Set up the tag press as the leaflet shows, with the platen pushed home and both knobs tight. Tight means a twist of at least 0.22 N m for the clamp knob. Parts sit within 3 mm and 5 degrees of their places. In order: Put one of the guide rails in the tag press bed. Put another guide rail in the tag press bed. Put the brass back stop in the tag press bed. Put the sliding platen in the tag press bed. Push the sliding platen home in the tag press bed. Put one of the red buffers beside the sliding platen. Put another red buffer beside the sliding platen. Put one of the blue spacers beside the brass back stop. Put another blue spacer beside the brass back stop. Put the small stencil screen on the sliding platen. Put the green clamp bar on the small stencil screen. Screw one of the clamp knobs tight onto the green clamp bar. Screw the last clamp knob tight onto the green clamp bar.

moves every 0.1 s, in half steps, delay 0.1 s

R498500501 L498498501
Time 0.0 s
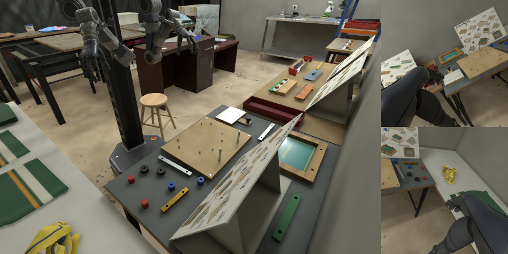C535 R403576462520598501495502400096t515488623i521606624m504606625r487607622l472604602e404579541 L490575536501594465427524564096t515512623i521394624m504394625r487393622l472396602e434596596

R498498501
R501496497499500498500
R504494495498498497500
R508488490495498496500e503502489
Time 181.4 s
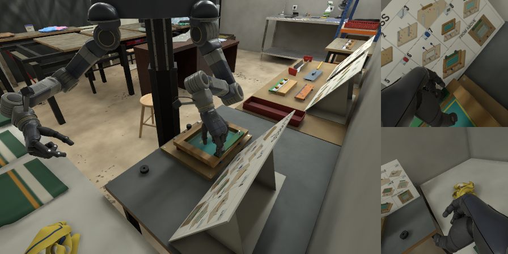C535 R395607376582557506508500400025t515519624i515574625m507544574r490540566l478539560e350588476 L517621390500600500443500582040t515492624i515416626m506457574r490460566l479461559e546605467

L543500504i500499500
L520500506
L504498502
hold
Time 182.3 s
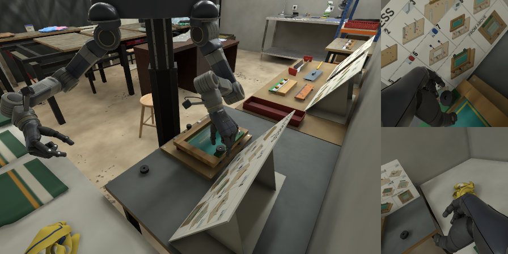C535 R395607376582557506508500400025t515519624i515574625m507544574r490540566l478539560e350588476 L524621390500600500443500582038t515490624i515416626m506457574r490460566l479461559e548605470

Lt500496500i500505500
Li500505500
L501500502t500497500i500505500
Lt500496500i500506500
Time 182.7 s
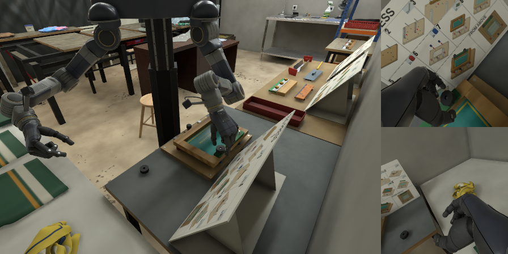C535 R395607376582557506508500400025t515519624i515574625m507544574r490540566l478539560e350588476 L524621390500600500443500582031t515486624i515422626m506457574r490460566l479461559e548605470

Li500506500
Lt500496500i500506500
L501500502t500496500i500506500
Lt500496500i500506500
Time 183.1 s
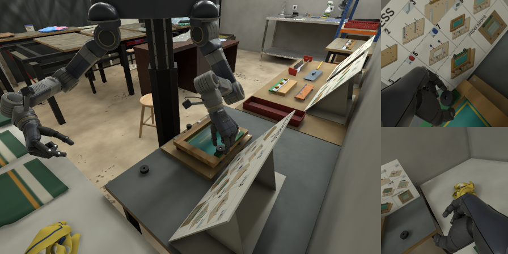C535 R395607376582557506508500400025t515519624i515574625m507544574r490540566l478539560e350588476 L524621390500600500443500582024t515482624i515428626m506457574r490460566l479461559e548605470

Lt500496500i500506500
Lt500495500i500501500
Lt500495500i500501499
Lt500498500
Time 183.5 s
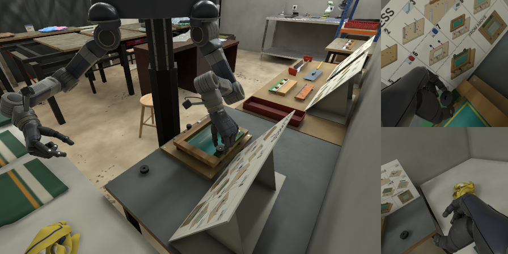C535 R395607376582557506508500400025t515519624i515574625m507544574r490540566l478539560e350588476 L524621390500600500443500582018t515477625i515431626m506457574r490460566l479461559e548605470

Lt501488497i502517496m500500498r500500499l500500499
Lt502475492i504530490m500500497r500500497l500500497
Lt504465486i506538483l501500497
Lm500500497r500500497
Lt504465486i507536483m500500497r500500497l501499498
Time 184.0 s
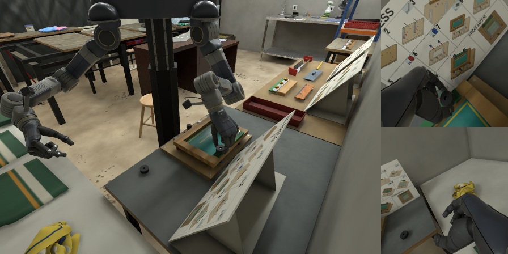C535 R395607376582557506508500400025t515519624i515574625m507544574r490540566l478539560e350588476 L524621390500600500443500582014t514475624i515434625m506457572r490460563l479461557e548605470

Lm500500497l501499498
Lt504466486i506537483m500500497r500500497l500500498
Lm500500497r500500497l500500498
hold
Lm500500497r500499498l500499498
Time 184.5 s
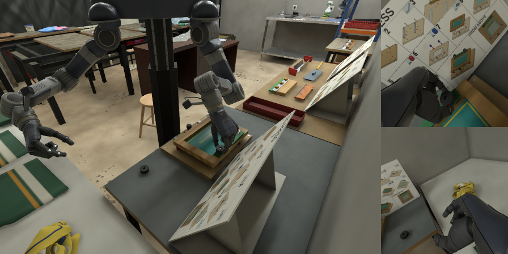C535 R395607376582557506508500400025t515519624i515574625m507544574r490540566l478539560e350588476 L524621390500600500443500582014t515474624i515433625m506457567r490460559l479460554e548605471

L501500502500504500500
L501500502500524500500
L502500503501544502500m500499498r499499498l500499499
L500500504500554500500e525496532
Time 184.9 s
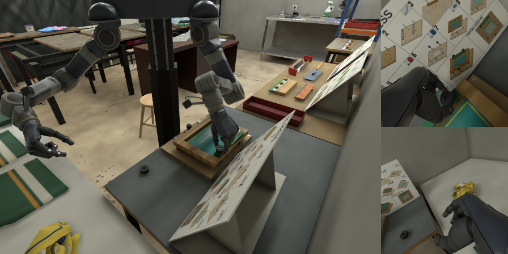C535 R395607376582557506508500400025t515519624i515574625m507544574r490540566l478539560e350588476 L524621390500600500450500586014t515474624i515434625m506457564r491459558l479459552e549606472

L499500503500556500500
L499500503500556500500m500499499r500498499
L499500503500554500500
L499498503501556502500
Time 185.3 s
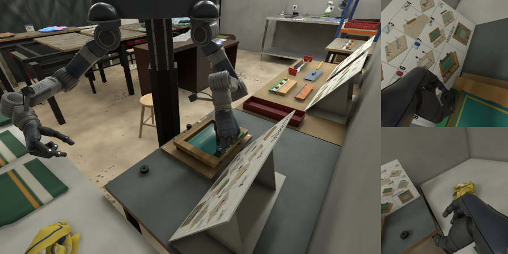C535 R395607376582557506508500400025t515519624i515574625m507544574r490540566l478539560e350589476 L524621390500600500488500599014t519474624i515434625m506456563r490458556l478458551e554604478

L499500503501556502500t498467487
L499500503498556501500e533476503
L498498504498556501500
L498498504500556500500
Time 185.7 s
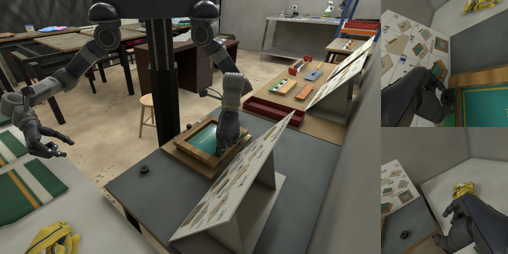C535 R395607376582557506508500400025t515519624i515574625m507544574r490540566l478539560e350589476 L524621390500600500529500596014t520474624i515434625m506455562r490457556l478458551e560601480

L499498503500556500500t496467487
L499500503501558502500
L499498503501558502500t493467486i507537482
L500498504500558500500
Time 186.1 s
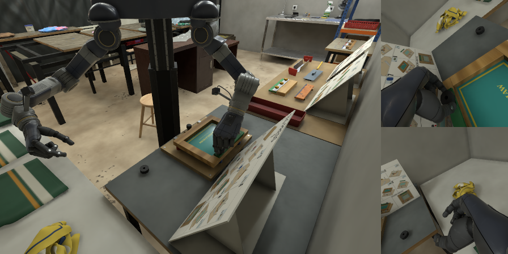C535 R395607376582557506508500400025t515519624i515574625m507544574r490540566l478539560e350589476 L524621389500600500565500576013t521473624i515434625m506455562r490457556l478458551e565595477

L500498504500558500500
L500498504500556500500t491468486
L500498504500554500500e508466457
L502498503500542500500
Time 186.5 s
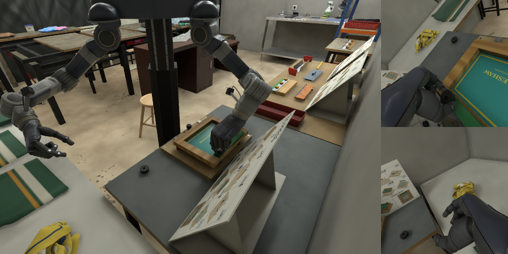C535 R395607376582557506508500400025t515519624i515574625m507544574r490540566l478539560e350589476 L524621390500600500590500543013t523473624i515434625m506455562r490457556l478458551e567590470

L502498503500530500500t488468487
L502498503500524500500
L501498502500500500500
Lt486468486
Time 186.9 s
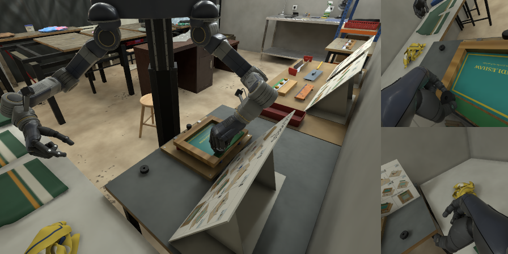C535 R395607376582557506508500400025t515519624i515574625m507544574r490540566l478539560e350589476 L524621389499600500598501520013t524472624i515434625m506455562r490457556l478458551e568586464

hold
Lt486468486i507538481
hold
Lt488469487i507537483
Lt494485496i503519494
Lt500501500i500499500
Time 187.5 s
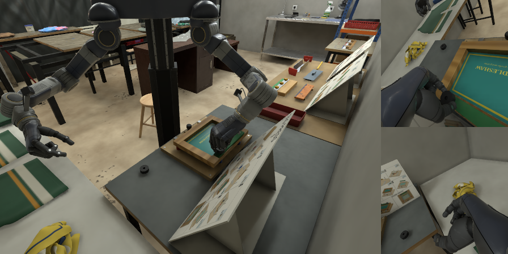C535 R395607376582557506508500400025t515519624i515574625m507544574r490540566l478539560e350589476 L523621390499600500597501525013t522473624i515434625m506455562r490457556l478458551e568587465

Lt500502500i500498500
L500498504t499503500i500497500
Lt499503500i500497500
Lt497508500i501493500m500501503r500502502l500501502
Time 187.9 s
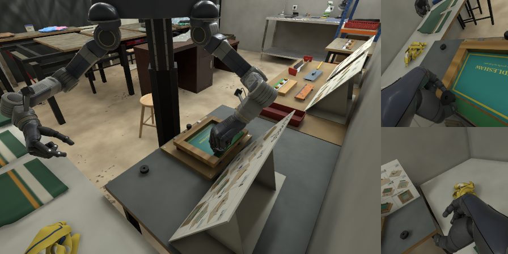C535 R395607376582557506508500400025t515519624i515574625m507544574r490540566l478539560e350589476 L524621390499600500597501524018t523476624i514430626m506455562r490457556l478458551e568586465

Lt495510500i501489499m500502507r500501504l501503503
Lt494508500i500492499m500501508r500502507l500502505
Lt495504500i500496500m500501507
Lm500500505r500500504l500500503
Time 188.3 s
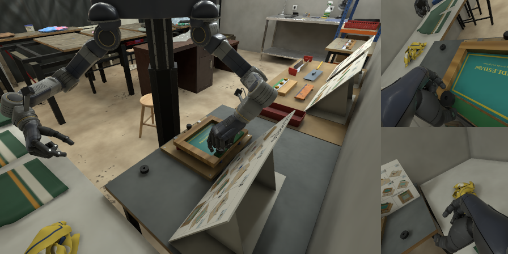C535 R395607376582557506508500400025t515519624i515574625m507544574r490540566l478539560e350589476 L524621390499600500597501524031t518485624i515421625m506457569r490459561l478461555e568586465

Lr500500502
Lt499500500m500499502r500500502l501500502
L501498502
Lr500500502l500500502
Lr500501501l500500501
Lr500501501
hold
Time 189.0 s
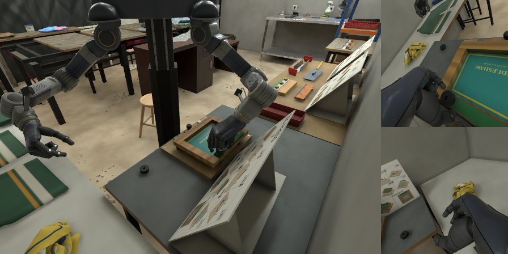C535 R395607376582557506508500400025t515519624i515574625m507544574r490540566l478539560e350589476 L524621390499600500597501524032t516486624i515420626m506456574r490460566l478461559e568586465

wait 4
L498500501
hold
hold
Lt500501500i500499500
Lt500504500i500496500
hold
hold
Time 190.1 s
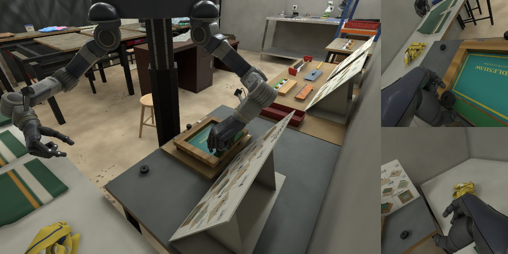C535 R395607376582557506508500400025t515519624i515574625m507544574r490540566l478539560e350589476 L523621390499600500597501524035t515488624i515418626m506456574r490460566l478461559e568586465

L501498502
hold
L499496503
L499484503
L497466502
L474466500500492500500
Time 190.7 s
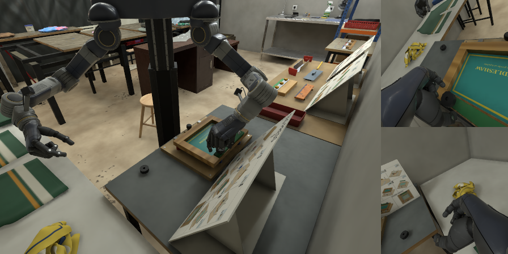C535 R395607376582557506508500400025t515519624i515574625m507544574r490540566l478539560e350589476 L523620390499600500597501524038t515489624i515417626m506456574r490460566l478461559e568586465

L439478496500480500500e493500488
L413492493500474500500e484508486
L403504492499470498500e477514482
L399510493500468500500e472518478
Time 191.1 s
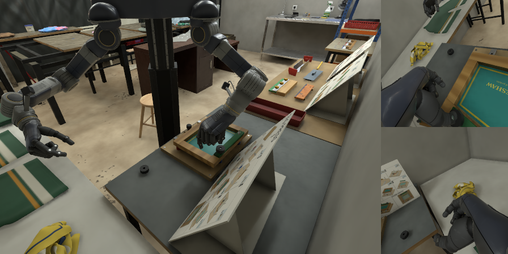C535 R395607376582557506508500400025t515519624i515574625m507544574r490540566l478539560e350588476 L512615388499600500593500536038t515489624i515417626m506456574r490460566l478461559e566586462

L399512493498470501500e466516472
L400512492498470501500e463512467
L401512493498468501500
L401512493500468500500
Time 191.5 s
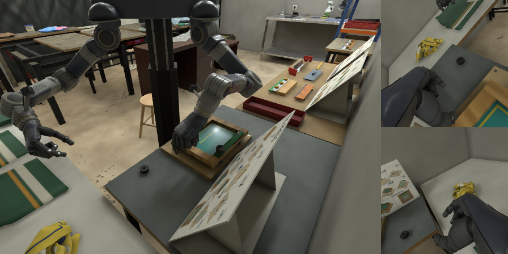C535 R395607376582557506508500400025t515519624i515574625m507544574r490540566l478539560e350588476 L490617386500600500583500556038t515489624i515417626m506456574r490460566l478461559e559589456

L400510494500470500500
L400512492498470501500
L402512491498468501500
L416518494500472500500e438498461
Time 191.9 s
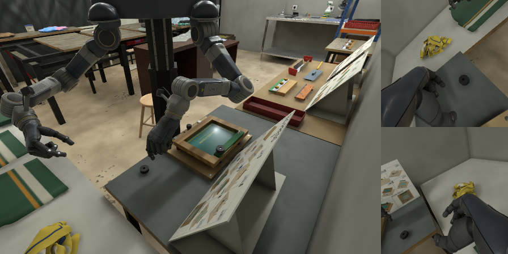C535 R395607376582557506508500400025t515519624i515574625m507544574r490540566l478539560e350589476 L468620384500600500568500574038t515489624i515417626m506456574r490460566l478461559e547590446

L439530496498480501500
L466538498498488501500
L489538502
L501526502
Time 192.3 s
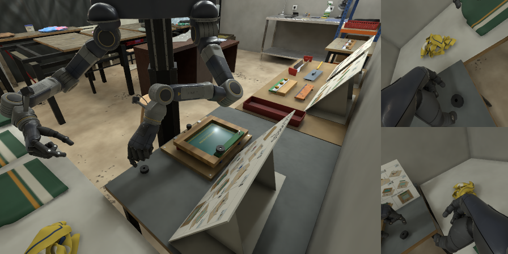C535 R395607376582557506508500400025t515519624i515574625m507544574r490540566l478539560e350589476 L453627382500600500555500583038t515489624i515417626m506456574r490460566l478461559e536591441

hold
hold
hold
hold
hold
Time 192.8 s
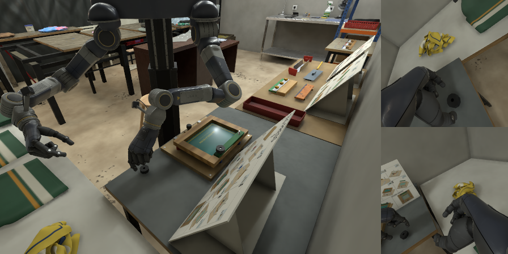C535 R395607376582557506508500400025t515519624i515574625m507544574r490540566l478539560e350589476 L453630382500600500555500583038t515489624i515417626m506456574r490460566l478461559e535593442

hold
L504498502
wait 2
L501500502t500498501i500501500
L501510502t500494501i500505500
L501520502t500494500
L501524502i500505500
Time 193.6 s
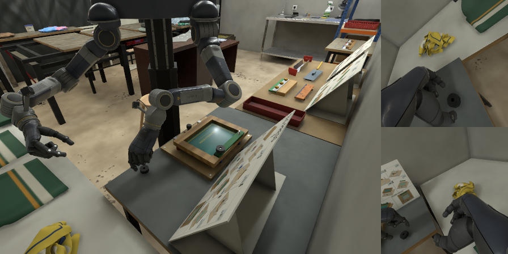C535 R395607376582557506508500400025t515519624i515574625m507544574r490540566l478539560e350589476 L453631382500600500555500583036t515488625i515418626m506456574r490460566l478461559e535593442

L501526502t500497500i500505500
L501524502t500497500i500505500
L501520502t500497500i500505500
L501510502t500496500i500506500
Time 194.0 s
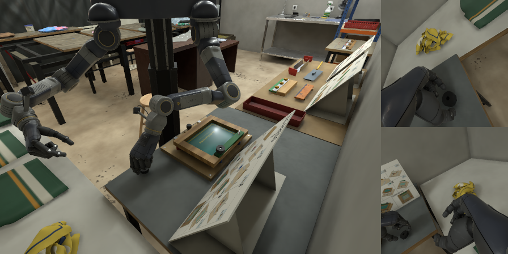C535 R395607376582557506508500400025t515519624i515574625m507544574r490540566l478539560e350589476 L453637382500600500555500583027t515482625i515424626m506456574r490460566l478461559e535595444

Lt500496500i500506500
L504500502t500496500i500506500
Lt500496500i500506500
Lt500496500i500506500
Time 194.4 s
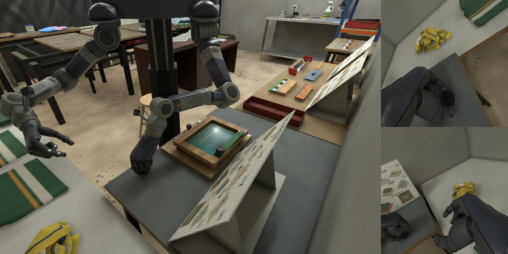C535 R395607376582557506508500400025t515519624i515574625m507544574r490540566l478539560e350589476 L453638382500600500555500583019t516478625i515431626m506456574r490460566l478461559e535596445

L501498502t500499500i500501500
Lt500495499i501506498
Lt500489497i501511496m500500497r500500497l501500498
Lt501485496i502515495
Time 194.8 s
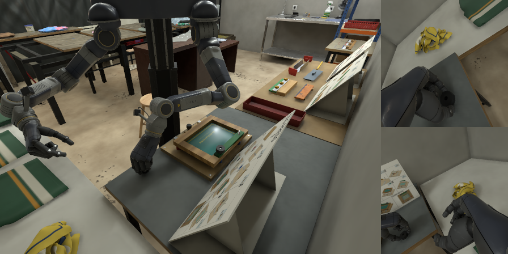C535 R395607376582557506508500400025t515519624i515574625m507544574r490540566l478539560e350589476 L453638382500600500555500583017t516477625i515433626m506456574r490460566l478461559e535596445

Lm500500497r500500497l501499497
Lt501485497m500500497r500500497l501500497
Lm500500497r500500497
L501494502m500500497r500500497l500500498
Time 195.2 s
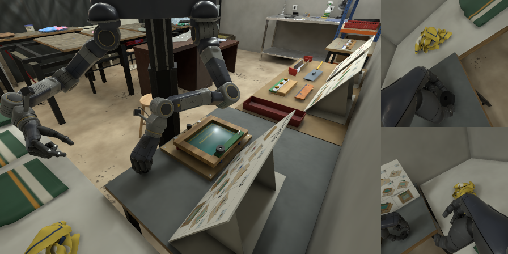C535 R395607376582557506508500400025t515519624i515574625m507544574r490540566l478539560e350589476 L453638382500600500555500583015t515476624i516435625m506456570r490460562l479460556e535596445

L501478502e503488489
L505458504500498500500m500500497r500499497l500500498e507482484
L520436509500492500500e514482489
L537424514500486500500m500500497l500499498
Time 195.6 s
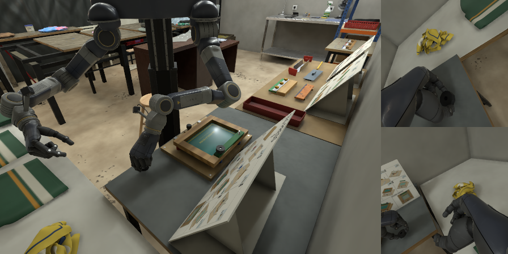C535 R395607376582557506508500400025t515519624i515574625m507544574r490540566l478539560e350589476 L453634382500600500555500584015t515476624i516435625m506456567r490460559l479460554e535594443

L557444523500476500500m500500497r499499498
L575470529500468500500
L581486532500464500500
L581490532500464500500m500499499r500499499l500499499e530520545
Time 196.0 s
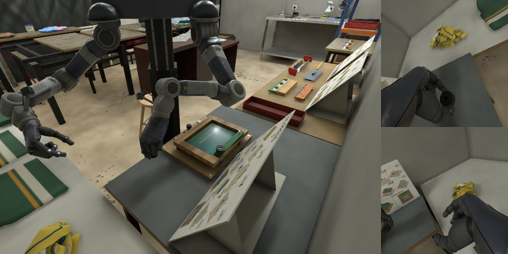C535 R395607376582557506508500400025t515519624i515574625m507544574r490540566l478539560e350589476 L464622386500600500540501592016t515476624i516435625m506456563r490459557l479459552e541595447

L581492532502464499500
L583494531502464499500
L583494531502464499500
L581492532502464499500e516516549
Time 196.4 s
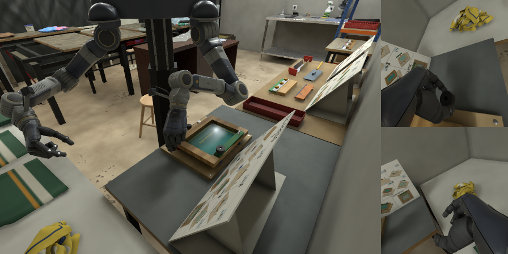C535 R395607376582557506508500400025t515519624i515574625m507544574r490540566l478539560e350589476 L482620393499600500514501599016t515476624i516435625m506455562r490458556l478458551e547600458

L581492532502464499500e515514547
L582494533501464497500e512516549
L582494533502462499500e509516549
L581492532500464500500e505512546
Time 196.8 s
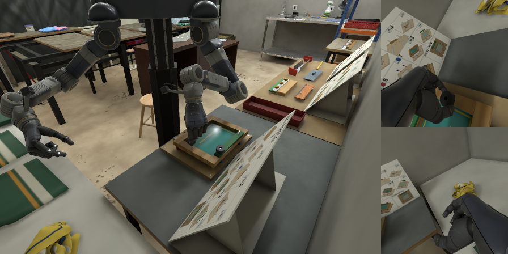C535 R395607376582557506508500400025t515519624i515574625m507544574r490540566l478539560e350589476 L499618399500600500487500599016t515476624i516435625m506455562r490458556l478458551e550604470

L583492531500464500500e504510545
L581492532502464499500
L581492532502464499500
L581492532502464499500
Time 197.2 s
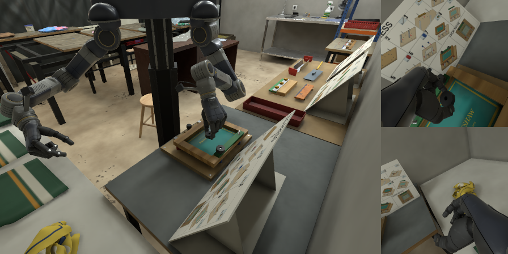C535 R395607376582557506508500400025t515519624i515574625m507544574r490540566l478539560e350589476 L517616406499600500460500592016t515476624i516435625m506455562r490458556l478458551e551607480

L581492532501464497500e502504537
L580492530499464498500e504500533
L577492529500466500500
L572494528502468499500
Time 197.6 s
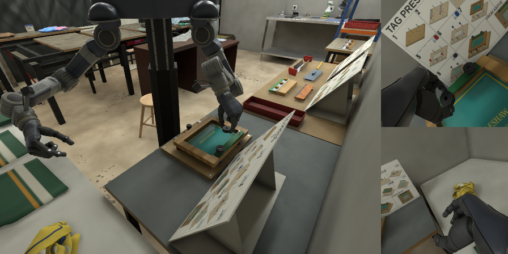C535 R395607376582557506508500400025t515519624i515574625m507544574r490540566l478539560e350588476 L534615412500600499437501578016t515476624i516435625m506455562r490458556l478458551e551608489

L553502521502478499500
L532510513500486500500
L513508506
L502504503
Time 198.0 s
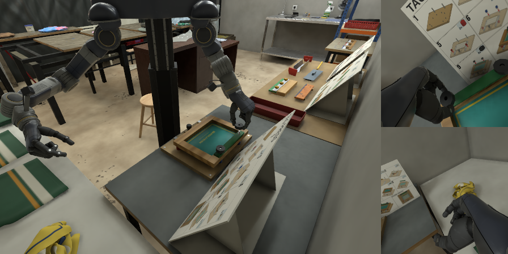C535 R395607376582557506508500400025t515519624i515574625m507544574r490540566l478539560e350589476 L546615416500600500424500565016t515476624i516435625m506455562r490458556l478458551e549609494

hold
hold
hold
L503502501
L503508498503500501500
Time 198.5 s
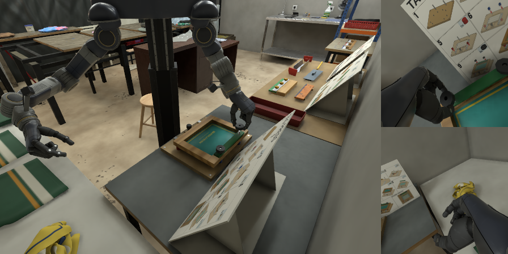C535 R395607376582557506508500400025t515519624i515574625m507544574r490540566l478539560e350588476 L546616417500600500424500565016t515476624i516435625m506455562r490458556l478458551e549609495

L502510499
L502510499
L501510502
L501510502
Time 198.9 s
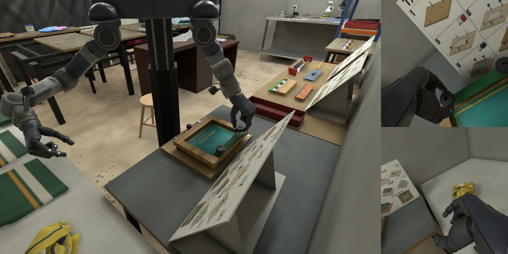C535 R395607376582557506508500400025t515519624i515574625m507544574r490540566l478539560e350588476 L547618416500600501424499565016t515476624i516435625m506455562r490458556l478458551e549609495

L499510503t502485496i501513497r500499500
L499510503
hold
hold
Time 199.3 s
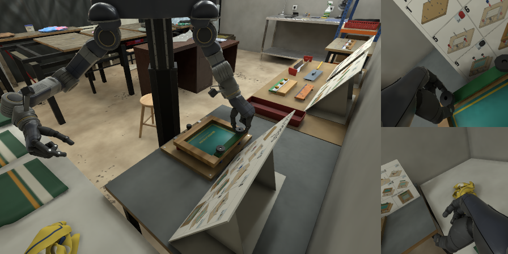C535 R395607376582557506508500400025t515519624i515574625m507544574r490540566l478539560e350588476 L547620416500600501424499565016t516475624i515434625m506455562r490457556l478458551e547610496

hold
hold
L497502507t501488497i502512497e501500506
L490502511497500499500t501495499i501505499e495502510
L478502509t500501500i500501500
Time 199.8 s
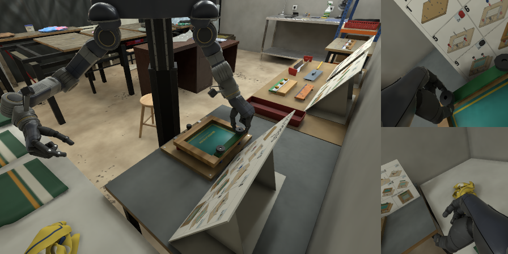C535 R395607376582557506508500400025t515519624i515574625m507544574r490540566l478539560e350588476 L546620416500600501424500565015t516474624i515433626m506455562r490457556l478458551e547610497

L464502506t500504501i500500499
L458502508t500507500i501502499
L457504515t500506500i502505499
L465504527t500511500i502502499m500501504r500501502l500500502
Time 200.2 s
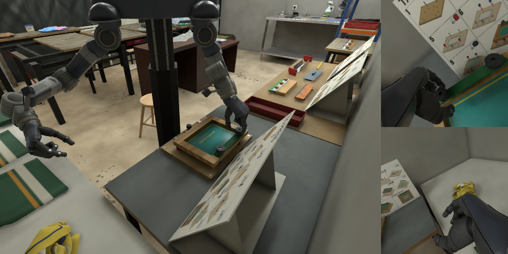C535 R395607376582557506508500400025t515519624i515574625m507544574r490540566l478539560e350589476 L540620417501600499424501565026t516478624i514418626m506455562r490457556l478458551e545611496

L476502536t499514501i500498499m500502507r500502506l500501503
L492500540m500502508r500501505l501503504
L508500540t499506500i498496499m500501507r500501503l501502505
L524500535i496497499m500500505r500500502l500500503e522486528
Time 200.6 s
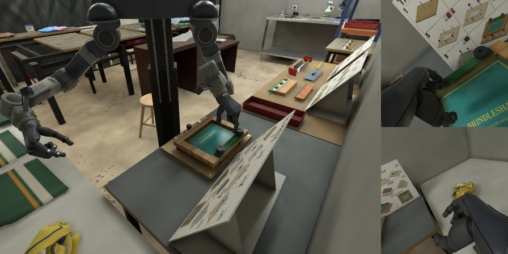C535 R394607376582557506508500400025t515519624i515574625m507544574r490540566l478539560e350589476 L534620423500600499425500566039t515491625i519417626m506457570r490459561l478461555e543612500

L534502524i495494499m500499503r500500502l500500503e535480523
L539502509i496490500r500500502e538478512
L539502494i496487500r500500502l501501502e525486503
L531504481i497485500m500500501r500500502e508496490
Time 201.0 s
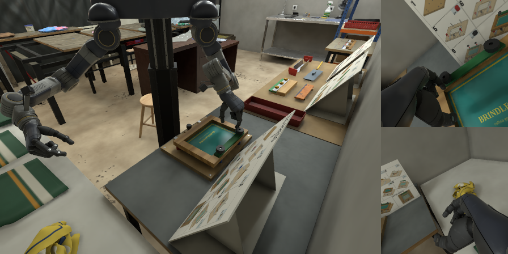C535 R395607377582557506508500400025t515519624i515574625m507544574r490540566l478539560e350589476 L540620427500600500424500565037t515492624i514423625m506456574r490459563l478461558e549608506

L517504471i499486499r500500502
L503500470i501492499
L493498474i502499500r500501501
L484498482i502505501
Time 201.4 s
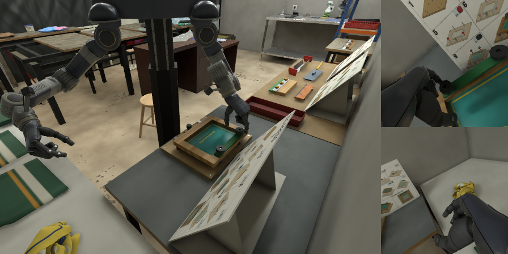C535 R395607376582557506508500400025t515519624i515574625m507544574r490540566l478539560e350589476 L543621421500600500424500565045t515492624i513407624m506457574r490459565l479461559e550608502

L478500490i502507501
L476500499i501506501
L474500507i501508501
L474500519i501510501
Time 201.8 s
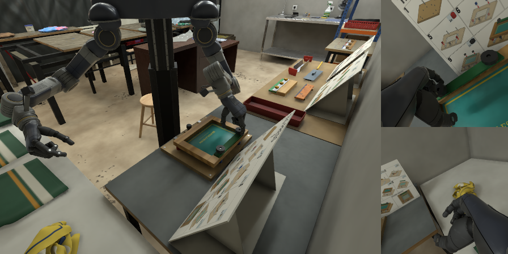C535 R395607376582557506508500400025t515519624i515574625m507544574r490540566l478539560e350589476 L539621419500600500424500565045t515492624i515407625m506457575r490460566l479461559e549609497

L480500529i500512500
L495500536i499514500
L512500538i498512500
L526500531
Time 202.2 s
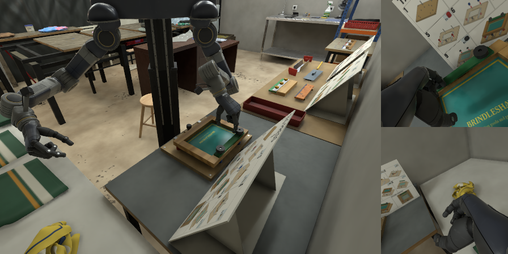C535 R394608376582557506508500400025t515519624i515574625m507544574r490540566l478539560e350589476 L534621423500600500425500566039t515492624i518420625m506457575r490460566l479461559e548609500

L532502520i497499500
L535502507i497495500
L533502496i497491500
L527502483i498487500
